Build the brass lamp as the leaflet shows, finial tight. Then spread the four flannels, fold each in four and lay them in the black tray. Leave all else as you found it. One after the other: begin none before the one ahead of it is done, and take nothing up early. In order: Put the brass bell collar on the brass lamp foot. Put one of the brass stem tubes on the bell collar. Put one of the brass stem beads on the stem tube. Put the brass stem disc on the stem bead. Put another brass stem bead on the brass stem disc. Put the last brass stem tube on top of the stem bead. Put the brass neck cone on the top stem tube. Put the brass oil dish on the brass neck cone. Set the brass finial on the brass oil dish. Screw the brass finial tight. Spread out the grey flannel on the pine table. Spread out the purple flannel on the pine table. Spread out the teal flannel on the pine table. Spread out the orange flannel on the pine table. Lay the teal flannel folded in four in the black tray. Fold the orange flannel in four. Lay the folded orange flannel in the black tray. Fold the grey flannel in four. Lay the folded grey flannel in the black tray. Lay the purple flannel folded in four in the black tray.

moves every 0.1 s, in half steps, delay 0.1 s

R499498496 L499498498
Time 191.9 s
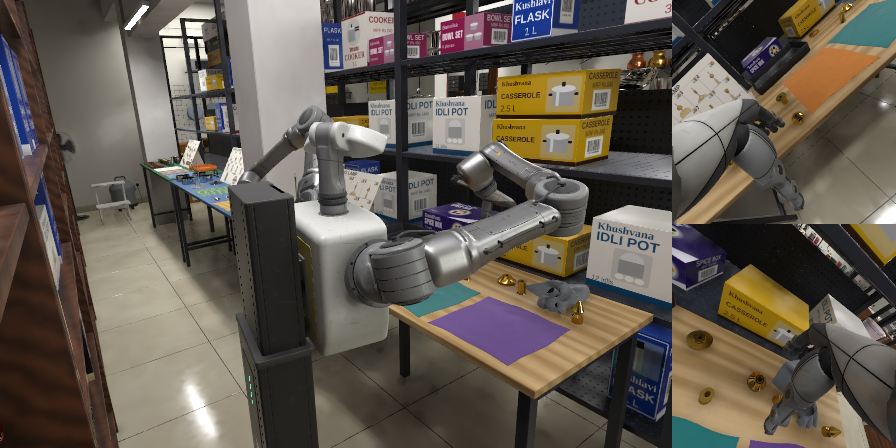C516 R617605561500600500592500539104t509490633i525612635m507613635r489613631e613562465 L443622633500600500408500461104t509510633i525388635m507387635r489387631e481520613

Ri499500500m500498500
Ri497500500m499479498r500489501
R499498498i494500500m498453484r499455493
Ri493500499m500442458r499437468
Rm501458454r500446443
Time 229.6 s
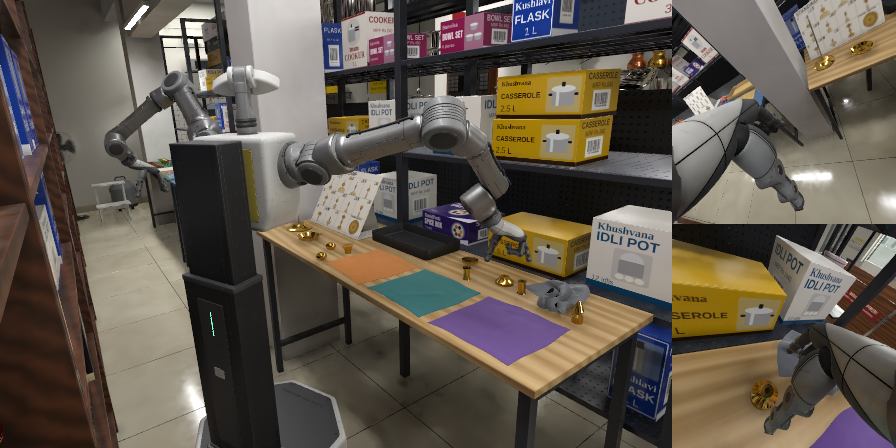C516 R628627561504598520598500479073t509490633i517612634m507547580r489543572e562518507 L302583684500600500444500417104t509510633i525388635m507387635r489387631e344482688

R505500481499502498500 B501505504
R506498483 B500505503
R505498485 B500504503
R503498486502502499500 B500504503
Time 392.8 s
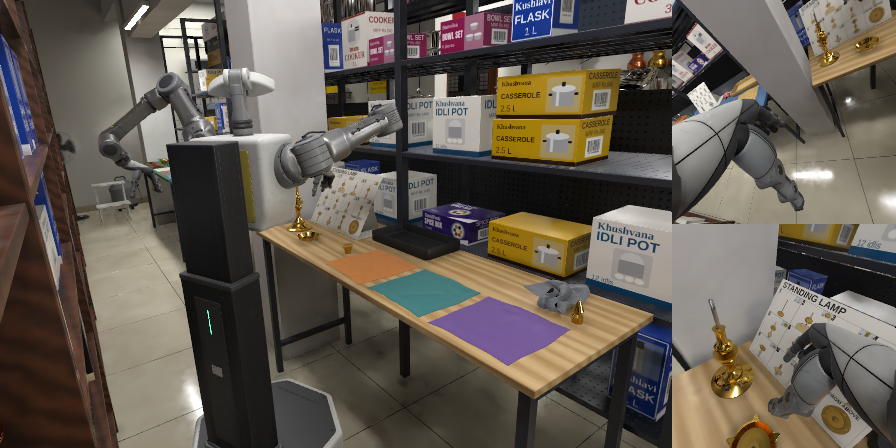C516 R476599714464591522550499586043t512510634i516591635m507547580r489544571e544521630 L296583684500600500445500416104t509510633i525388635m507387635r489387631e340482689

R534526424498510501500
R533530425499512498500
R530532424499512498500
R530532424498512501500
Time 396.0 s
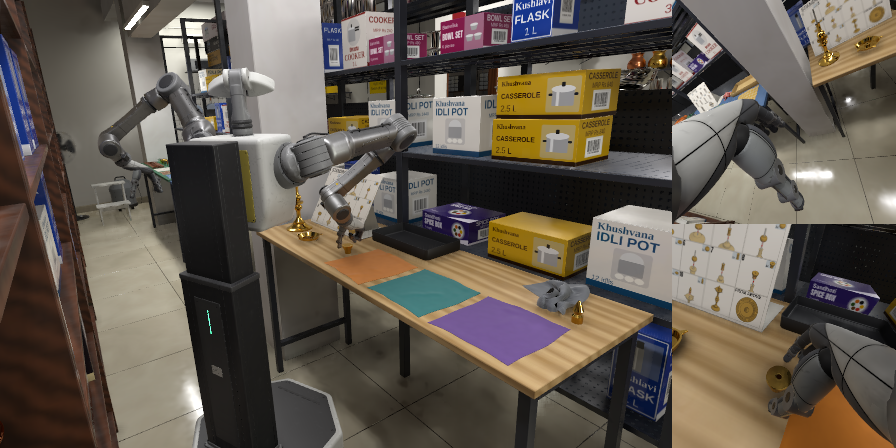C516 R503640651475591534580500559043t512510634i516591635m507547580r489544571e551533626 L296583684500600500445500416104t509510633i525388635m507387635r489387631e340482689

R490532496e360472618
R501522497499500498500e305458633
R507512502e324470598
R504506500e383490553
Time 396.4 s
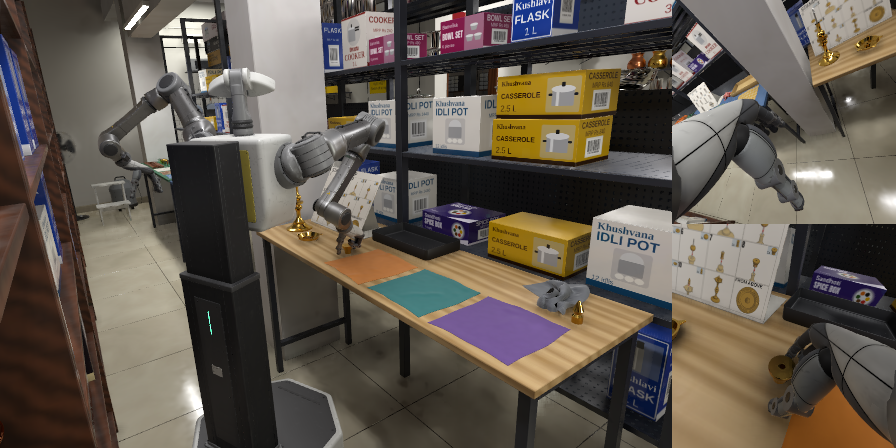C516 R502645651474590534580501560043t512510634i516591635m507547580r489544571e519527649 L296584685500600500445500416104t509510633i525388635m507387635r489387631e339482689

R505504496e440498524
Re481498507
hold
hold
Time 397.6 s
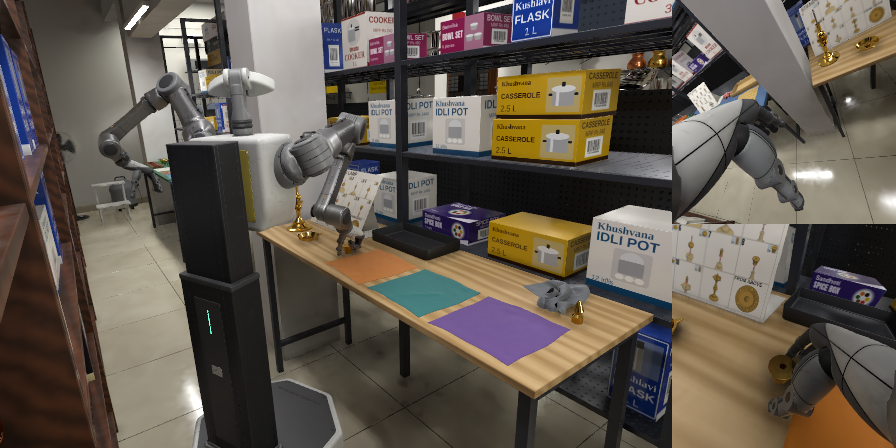C516 R502646651475591534580500559043t512510634i516591635m507547580r489544571e512527651 L296583684500600500445500416104t509510633i525388635m507387635r489387631e340482689

R503498497t501505500i500495500
Ri500495500
Ri500495500
Rt500502500i500495500
Ri500495500
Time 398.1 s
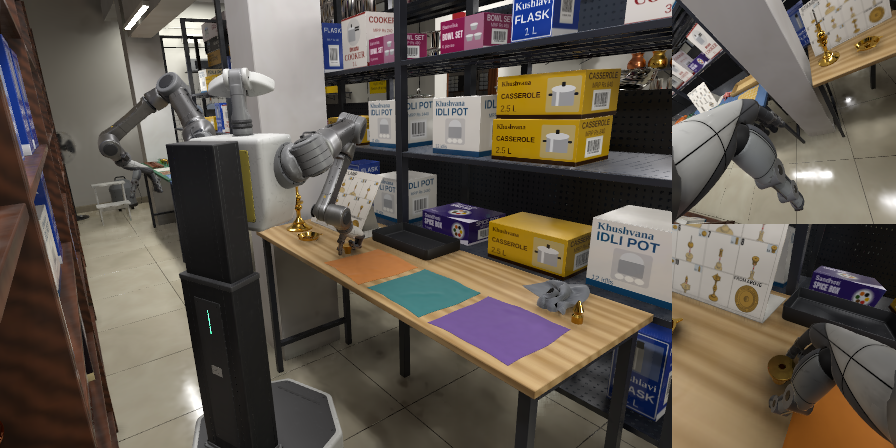C516 R503646651475591534580500559035t513515634i516585635m507547580r489544571e512527651 L296583684500600500445500416104t509510633i525388635m507387635r489387631e340482689

Ri500495500
Rt500502500i500495500
Rt501503500i500495500
Rt501504500i500495500
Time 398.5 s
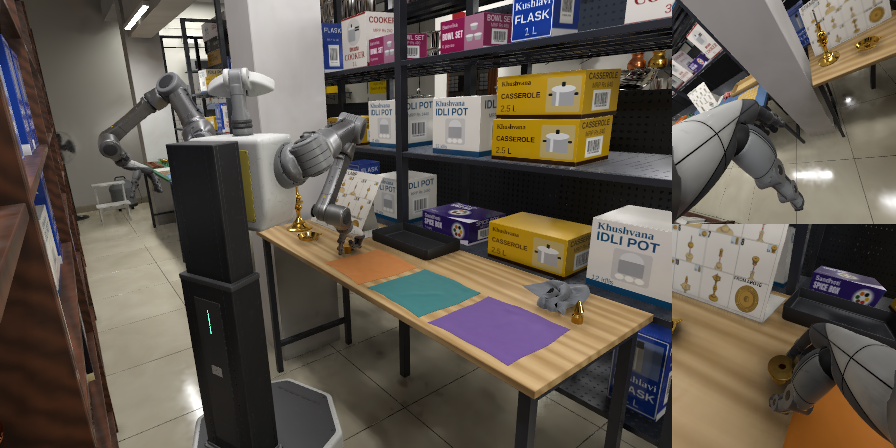C516 R503646651475591534580500559030t513517634i516579635m507547580r489544571e512527651 L296583684500600500445500416104t509510633i525388635m507387635r489387631e340482689

Rt501504500i500495500
R500498496t501504500i499500500
Rt501504500i500501500
Rt501504500
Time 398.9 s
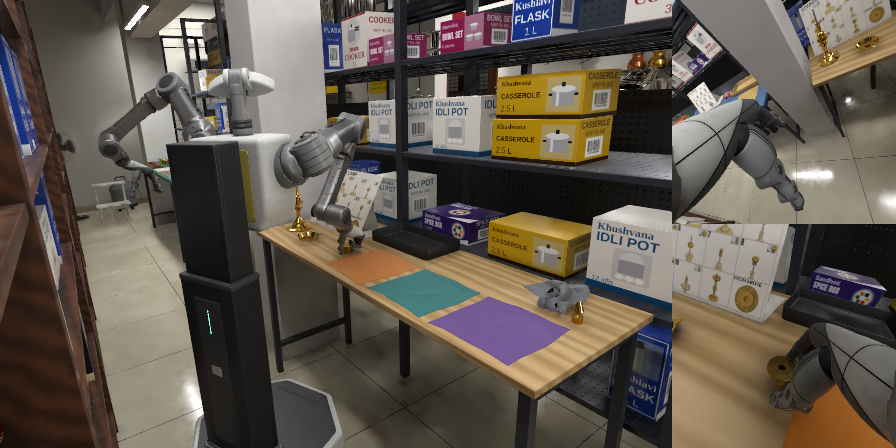C516 R503646651475591534580500559024t514522634i516577636m507547580r489544571e512527651 L296583684500600500445500416104t509510633i525388635m507387635r489387631e340482689

Rt500504500
Rt501504500
Rt501504500
Rt501504500
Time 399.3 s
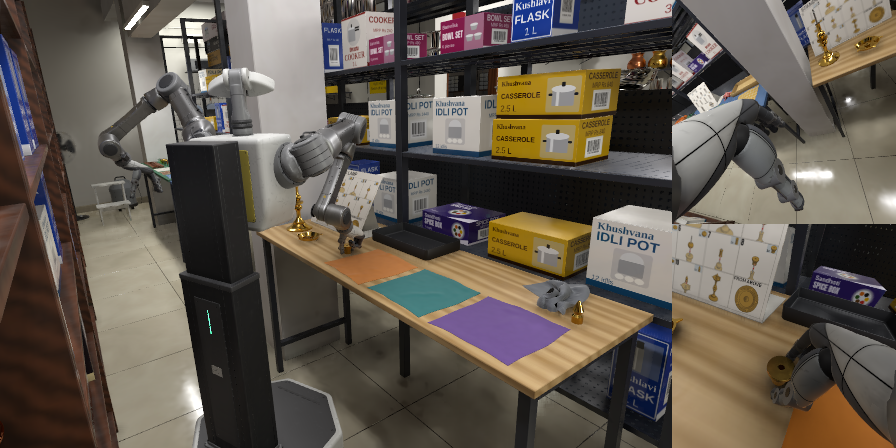C516 R503646651475591534580500559020t515526634i516578636m507547580r489544571e512527651 L296583684500600500445500416104t509510633i525388635m507387635r489387631e340482689

hold
Rt501503501
Rt501503501
Rt501504500
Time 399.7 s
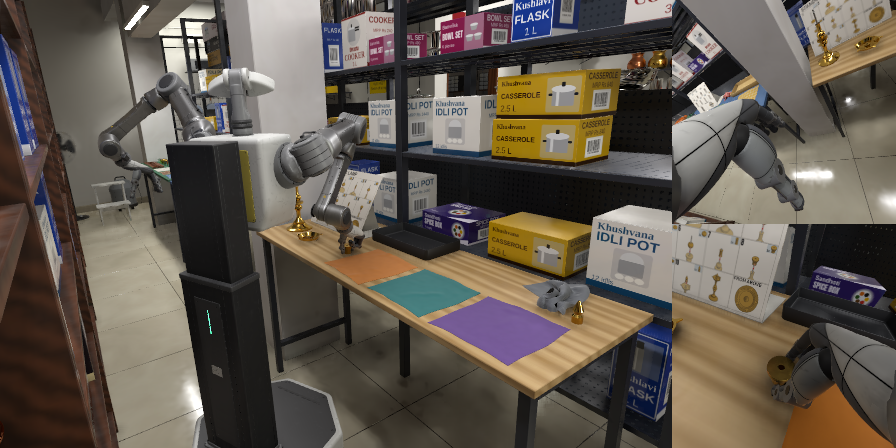C516 R503646651475591534580500559016t515530634i516578636m507547580r489544571e512527651 L296583684500600500445500416104t509510633i525388635m507387635r489387631e340482689

Rt501505500
Rt501505500
Rt501504500
Rt500502499i500497499
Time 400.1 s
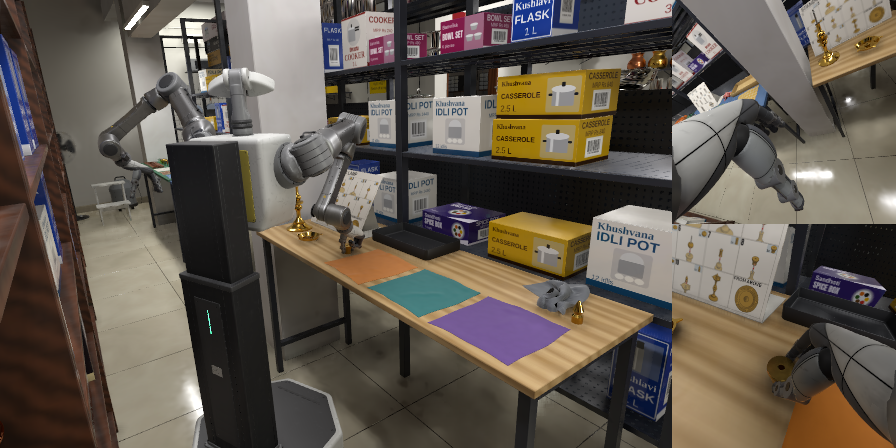C516 R503646651475591534580500559012t516535635i516578636m507547580r489544571e512527651 L296583684500600500445500416104t509510633i525388635m507387635r489387631e340482689

Rt500505498i500493499m500500499r500500499
Rt500505498m500500496r500500497
Rt500505498
Rt500506498i501494499m500500497r500500497
Rt500506499m500500497r500500497
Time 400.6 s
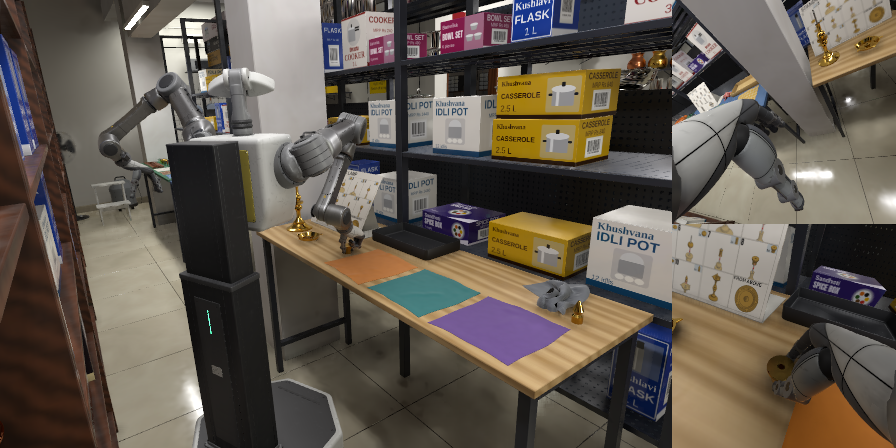C516 R503646651475591534580500559009t516536634i516575635m507547576r489544568e512527651 L296583684500600500445500416104t509510633i525388635m507387635r489387631e340482689

Rt500506499i501494499m500500497r500500497
Rt500506499m500500497r500500497
Rt500506498m500500497r500501497
hold
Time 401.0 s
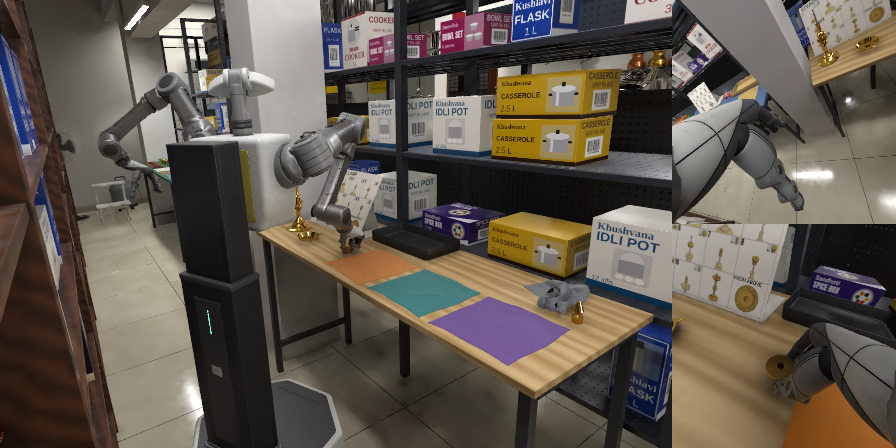C516 R503646651475591534580500559008t516537634i516575635m507547573r489544564e512527651 L296583684500600500445500416104t509510633i525388635m507387635r489387631e340482689

Rt500506499i501493499m500501498
Rt500506499m500501498r500501499
R500494500e509496494
R500488500e518488491
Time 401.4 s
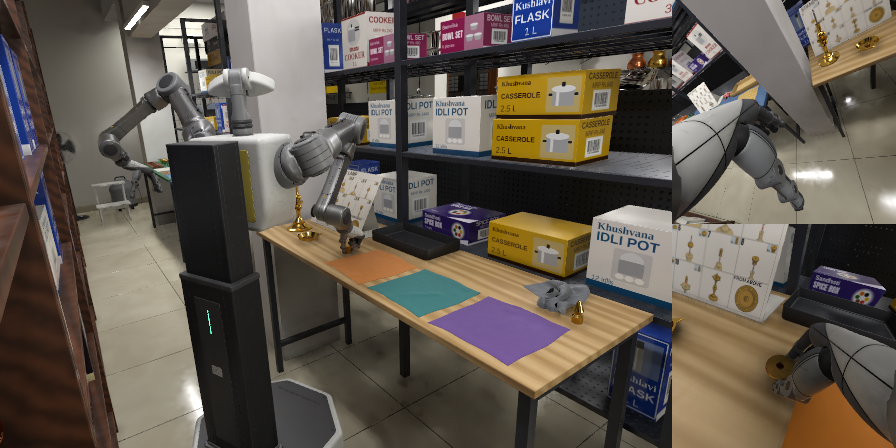C516 R502646651475591534580500560009t516537634i517574636m507548570r489545563e513527651 L296583684500600500445500416104t509510633i525388635m507387635r489387631e340482689

R501482502t500505498i501495499e519482488
R499478503t500506498i500495499m500500501e519476488
R499478503t500504499e519474488
R499480503t500503499i500496499m500499500e519476488
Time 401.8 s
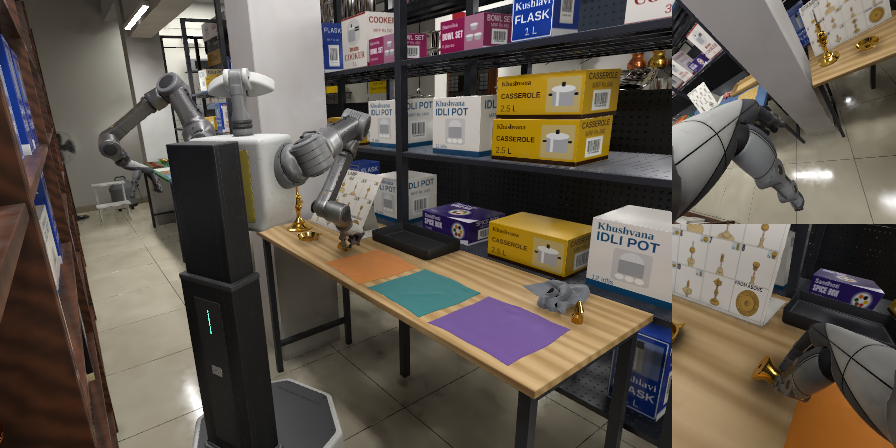C516 R502642652475591534580500559000t517542632i517569634m507548570r489545562e517522649 L296583684500600500445500416104t509510633i525388635m507387635r489387631e340482689

R499484503t499494502i499503501m500499510r500498509e521482487
R501488502t499497502i499500501e519488488
Rt500498502e512494493
Rt500503500i500496500
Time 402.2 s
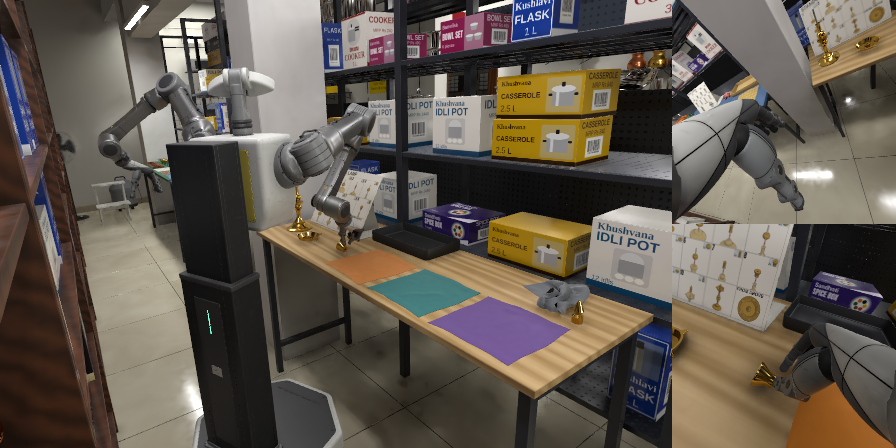C516 R502639653475591534580500559002t517540634i516569635m507547579r489543570e521520646 L296583684500600500445500416104t509510633i525388635m507387635r489387631e340482689

R501498497t501504500i501495500
Rt501504500
Ri500496500
Rt500503500i500496500
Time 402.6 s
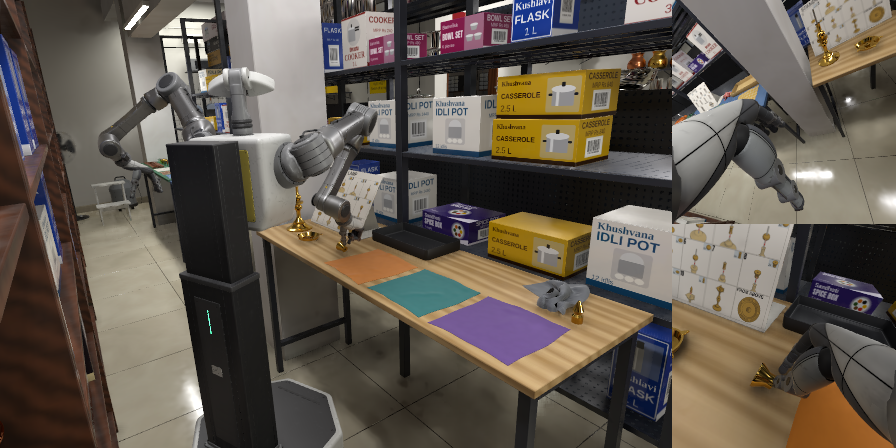C516 R502639653475591534580500560000t517544634i517564635m507547580r489543571e521520646 L296583684500600500445500416104t509510633i525388635m507387635r489387631e339482689

Rt499493500i499500500
R499498498497500497500t498489500i499505500e498490501
R496496501491500493500t498486500i499509500e499486496
R495496504487500490500t498487500i499511500e499480496
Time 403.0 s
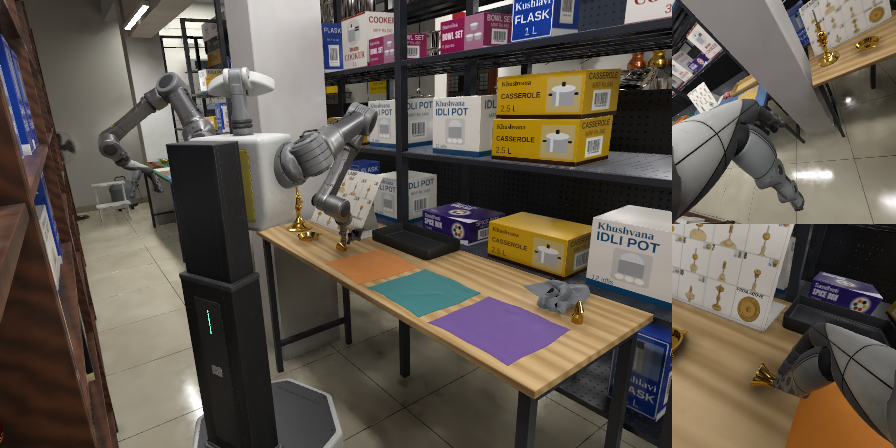C516 R502639653476592532580500559003t516537634i517565635m507547580r489543571e521518646 L296583684500600500445500416104t509510633i525388635m507387635r489387631e339482689

R494496507485500489500t498488500i500511500e497478497
R494494507482500488500t498488500i500512500e496478495
R496494506481500486500t499491500i500509500e497480497
R496496506482500488500e491484499
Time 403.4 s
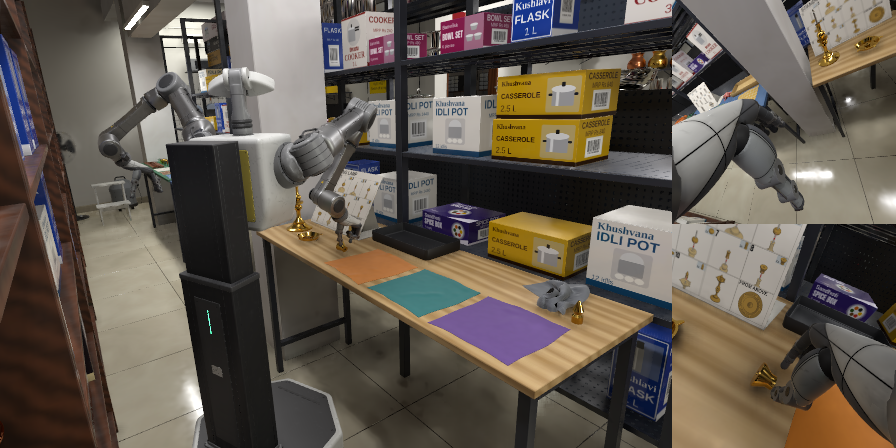C516 R501638654485597520581500559025t514523634i516579635m507547580r489543571e520514645 L296583684500600500445500416104t509510633i525388635m507387635r489387631e339482689

R493496505482500488500
R493496505482500488500
R494494507481500486500
R496496506481502486500
